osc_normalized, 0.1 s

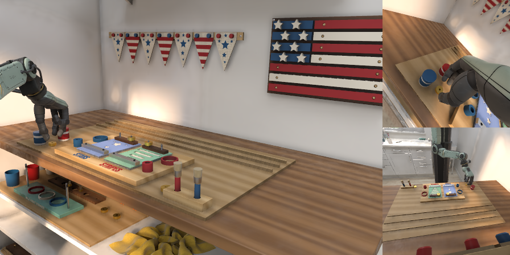R 292 429 57, 2 1 -100, 72 70 3, 34, tips 19 30 148, 31 82 150, 8 83 150, -13 49 79. Base. Camera 192 -825 380, 45 86 -24, 89 -45 2

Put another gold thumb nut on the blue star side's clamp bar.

[0.000, 0.000, 0.000, 0.000, 0.000, 0.000, 0.41, 0.000, 0.000, 0.000, 0.000, 0.000, 0.000, 0.000, 0.000, 0.000, 0.000, 0.000, 0.000, 0.000, 0.000, 0.000]
